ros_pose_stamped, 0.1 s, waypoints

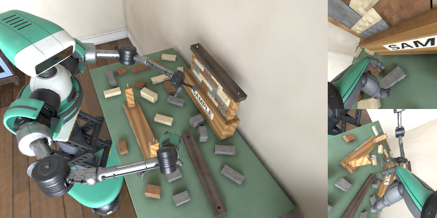R 592 -250 1060, 43 19 -88, -41 91 0, 96, tips 15 -12 123, 23 106 124, 6 106 125, -10 40 66, -21 39 60. L 600 226 878, -23 -5 -97, -34 -93 13, 64, tips 15 -7 124, 24 -86 126, 6 -86 125, -10 -41 66, -22 -39 60. Base. Camera 572 -669 1837, -3 63 -78, 100 5 0
right_pose: {position: {x: 0.5920, y: -0.2502, z: 1.0598}, orientation: {x: -0.201, y: 0.949, z: 0.052, w: 0.237}}
right_gripper: {position: 0.0960}
right_thumb: {thumb_x: 0.0150, thumb_y: -0.0123, thumb_z: 0.1230}
right_index: {index_x: 0.0233, index_y: 0.1055, index_z: 0.1243}
right_middle: {middle_x: 0.0061, middle_y: 0.1063, middle_z: 0.1253}
right_ring: {ring_x: -0.0097, ring_y: 0.0399, ring_z: 0.0663}
right_little: {little_x: -0.0215, little_y: 0.0390, little_z: 0.0600}
left_pose: {position: {x: 0.5996, y: 0.2257, z: 0.8783}, orientation: {x: 0.977, y: -0.180, z: -0.107, w: 0.046}}
left_gripper: {position: 0.0637}
left_thumb: {thumb_x: 0.0151, thumb_y: -0.0075, thumb_z: 0.1245}
left_index: {index_x: 0.0239, index_y: -0.0862, index_z: 0.1256}
left_middle: {middle_x: 0.0058, middle_y: -0.0860, middle_z: 0.1253}
left_ring: {ring_x: -0.0097, ring_y: -0.0406, ring_z: 0.0660}
left_little: {little_x: -0.0217, little_y: -0.0391, little_z: 0.0596}
base: {forward: 0.0000, left: 0.0000, turn_left: 0.000}

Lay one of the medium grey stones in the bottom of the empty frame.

right_pose: {position: {x: 0.5915, y: -0.2506, z: 1.0601}, orientation: {x: -0.195, y: 0.950, z: 0.057, w: 0.236}}
right_thumb: {thumb_x: 0.0149, thumb_y: -0.0120, thumb_z: 0.1231}
right_index: {index_x: 0.0231, index_y: 0.1056, index_z: 0.1243}
right_middle: {middle_x: 0.0059, middle_y: 0.1063, middle_z: 0.1253}
right_ring: {ring_x: -0.0098, ring_y: 0.0399, ring_z: 0.0661}
right_little: {little_x: -0.0213, little_y: 0.0390, little_z: 0.0599}
left_pose: {position: {x: 0.5996, y: 0.2258, z: 0.8590}, orientation: {x: 0.977, y: -0.180, z: -0.108, w: 0.046}}
left_gripper: {position: 0.0544}
left_thumb: {thumb_x: 0.0151, thumb_y: -0.0126, thumb_z: 0.1245}
left_index: {index_x: 0.0238, index_y: -0.0821, index_z: 0.1256}
left_middle: {middle_x: 0.0058, middle_y: -0.0810, middle_z: 0.1253}
left_ring: {ring_x: -0.0098, ring_y: -0.0401, ring_z: 0.0661}
left_little: {little_x: -0.0213, little_y: -0.0391, little_z: 0.0599}
base: {forward: 0.0001, left: 0.0000, turn_left: 0.000}
